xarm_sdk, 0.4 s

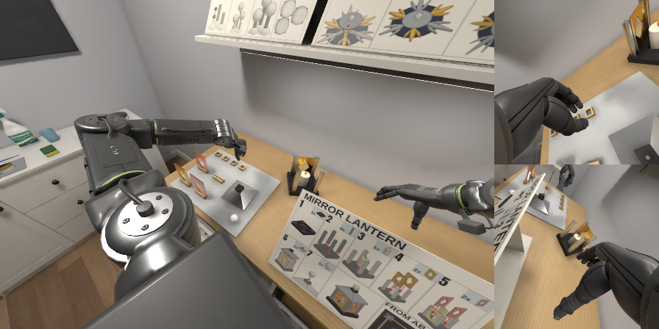R 579 0 241, 0 0 -100, 20 98 0, 81, tips 13 -10 103, 18 89 104, 3 90 105, -11 90 102, -24 88 86. L 423 515 177, 1 0 -100, -91 -41 -1, 18, tips 13 -24 104, 18 -55 105, 3 -55 105, -11 -55 102, -23 -56 92. Base. Head 52 44. Camera 105 67 653, 45 57 -69, 78 -62 0
right.set_servo_cartesian([578.7, 0.3, 241.5, -179.8, -0.2, 168.3])
right.set_gripper_position(850)
right.move_thumb(12.6, -10.4, 103.3)
right.move_index(17.7, 89.0, 104.3)
right.move_middle(3.3, 89.6, 105.3)
right.move_ring(-10.5, 89.9, 102.2)
right.move_little(-23.6, 87.9, 85.7)
left.set_servo_cartesian([422.7, 515.0, 177.5, -179.6, -0.2, -65.6])
left.set_gripper_position(191)
left.move_thumb(12.7, -24.1, 104.3)
left.move_index(17.7, -54.6, 105.5)
left.move_middle(3.5, -54.9, 104.9)
left.move_ring(-10.7, -55.1, 102.3)
left.move_little(-23.0, -56.4, 91.9)
base.move(0.0, 0.0, 0.0)
head.move(51.6, 43.6)

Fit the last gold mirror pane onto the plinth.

right.set_servo_cartesian([578.8, 0.5, 241.5, -179.8, -0.1, 168.3])
right.move_thumb(12.5, -10.3, 103.3)
left.set_servo_cartesian([325.2, 581.1, 172.3, -180.0, -0.1, -70.0])
left.set_gripper_position(190)
left.move_thumb(12.2, -23.1, 104.4)
left.move_index(17.2, -55.2, 105.5)
left.move_ring(-10.7, -54.7, 102.3)
left.move_little(-22.9, -56.4, 91.9)
base.move(-0.1, 0.0, 0.0)
